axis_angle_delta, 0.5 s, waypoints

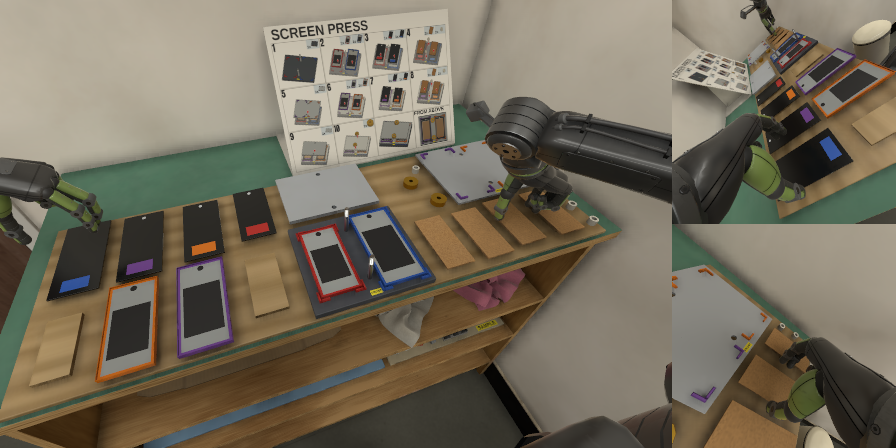R 411 -491 42, 0 -1 -100, 2 -100 1, 61, tips 15 9 124, 23 85 126, 6 85 125, -10 40 67, -21 39 60. L 576 272 84, 0 -1 -100, 0 100 -1, 82, tips 15 2 124, 24 -95 125, 6 -95 125, -10 -40 67, -21 -39 60. Base. Head -19 46. Camera 99 -27 464, 66 -22 -72, -32 -95 0

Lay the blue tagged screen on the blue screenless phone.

right position: 0.0 0.0 0.0; thumb: 0.0 0.0 0.0; index: 0.0 0.0 0.0; middle: 0.0 0.0 0.0; ring: 0.0 0.0 0.0; little: 0.0 0.0 0.0
left position: 0.0 -0.1 -5.2; rotation: 0.22 -0.68 -0.70 0.7; gripper: 8.1; thumb: 0.0 0.0 0.0; index: 0.0 0.1 0.0; middle: 0.0 0.0 0.0; ring: -0.1 0.0 -0.1; little: 0.0 -0.1 0.0
base: 0.0 0.0 0.0
